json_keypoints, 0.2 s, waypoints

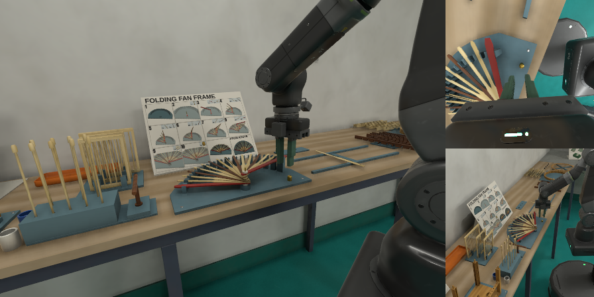R 378 -87 65, 0 0 -100, -100 7 0, 22. Base. Camera 97 425 266, 70 -67 -27, -70 -71 -6
{"arm": {"points": [378.4, -86.5, 184.8, 399.1, -88.1, 64.8, 357.6, -85.3, 64.8]}, "base": [0.0, 0.0, 0.000]}

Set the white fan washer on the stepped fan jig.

{"arm": {"points": [399.4, -49.8, 202.7, 419.9, -51.2, 82.6, 378.3, -48.4, 82.7]}}
